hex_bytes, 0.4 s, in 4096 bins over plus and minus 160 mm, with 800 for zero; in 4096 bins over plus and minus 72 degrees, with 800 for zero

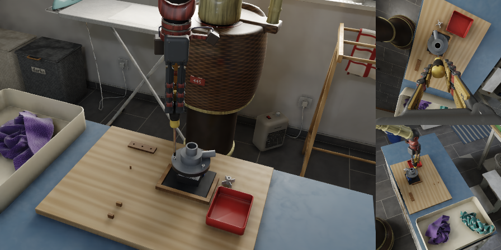R -14 466 741, 0 100 0, 7 0 -100, 31. Camera 759, 2 59 81, 100 -4 0

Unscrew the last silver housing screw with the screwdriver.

8067D68047FD804C58FFC
